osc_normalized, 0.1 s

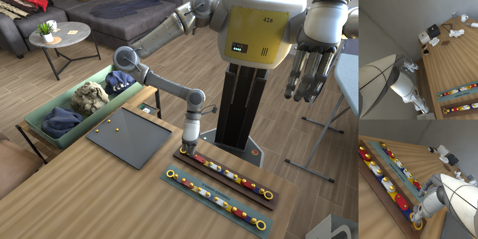R 489 -123 85, 0 0 -100, 99 15 0, 14, tips 16 29 122, 18 73 124, 7 47 80, -11 44 71. L 580 128 582, 0 0 -100, -100 0 0, 104, tips 9 10 133, 25 -112 135, 6 -113 135, -11 -113 131. Base. Camera 1056 45 863, -66 -27 -71, -37 93 -1

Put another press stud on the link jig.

[-0.009, -0.145, -0.002, 0.000, 0.000, 0.000, 0.71, 0.000, 0.000, 0.000, 0.000, 0.000, 0.000, 0.000, 0.000, 0.000, 0.000, 0.000, 0.000, 0.000, 0.000, 0.000, 0.000, 0.000, 0.000, -1.00, 0.000, 0.000, 0.000, 0.000, 0.000, 0.000, 0.000, 0.000, 0.000, 0.000, 0.000, 0.000, 0.000, 0.000, 0.000]
